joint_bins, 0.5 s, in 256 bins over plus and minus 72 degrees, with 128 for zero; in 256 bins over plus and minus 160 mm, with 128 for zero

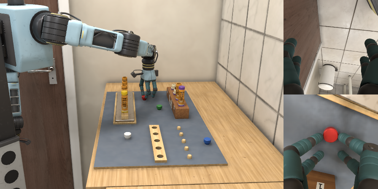R joints 73 25 -91 54 83 -74 -35, 588 -200 937, 0 1 -100, 42 91 1, 24, tips 19 -20 131, 19 20 131, -19 21 131, -19 -21 131. L joints 22 31 -128 62 -156 38 -31, 73 338 585, -11 29 -95, -68 -72 -14, 112, tips 19 66 131, 19 -66 131, -19 -66 131, -19 66 131. Torso joints 828. Base. Camera -516 -1171 1463, 69 64 -34, 68 -74 0

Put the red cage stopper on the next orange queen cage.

127 127 128 127 128 128 128 15 128 135 126 128 117 125 128 118 125 128 138 125 128 128 128 128 128 128 128 255 128 128 128 128 128 128 128 128 128 128 128 128 128 128 128 128
